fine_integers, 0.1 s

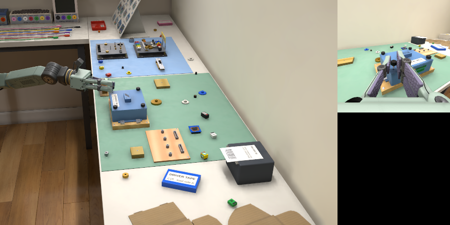R 841 0 880, 90 -42 -7, -42 -91 0, 14. Base. Camera 771 -1515 1578, 18 86 -48, 98 -19 2
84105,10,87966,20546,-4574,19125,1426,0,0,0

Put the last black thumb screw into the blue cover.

84106,16,87679,20599,-4489,19175,925,22,-11,0
